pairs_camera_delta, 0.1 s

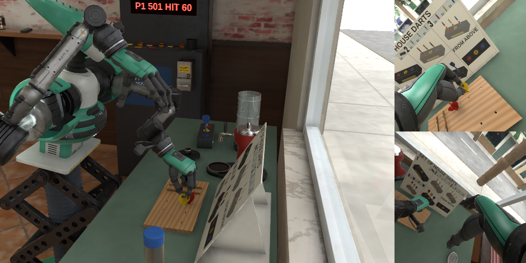R -131 -66 893, -2 93 37, 99 8 -14, 96, tips 15 -12 123, 21 106 124, 4 106 125, -13 107 122, -28 104 102. L -40 191 1107, 6 95 30, -93 -6 37, 0, tips 15 -41 124, 16 -56 125, 7 -43 67, -10 -40 59, -21 -40 54. Base. Camera 669, 2 -93 -36

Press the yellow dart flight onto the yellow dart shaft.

R: position x=+0 y=-1 z=+1 rotation rx=-0.1 ry=+0.0 rz=+0.0 thumb thumb_x=+0 thumb_y=+0 thumb_z=+0 | L: position x=+8 y=-42 z=+45 rotation rx=+0.0 ry=+1.4 rz=+0.6 grip=+1 thumb thumb_x=+4 thumb_y=-26 thumb_z=-12 index index_x=+5 index_y=+25 index_z=-13 middle middle_x=+0 middle_y=+0 middle_z=-3 ring ring_x=+0 ring_y=-1 ring_z=-2 little little_x=+0 little_y=-1 little_z=-1 | base forward=+0 left=+0 turn_left=+0.0
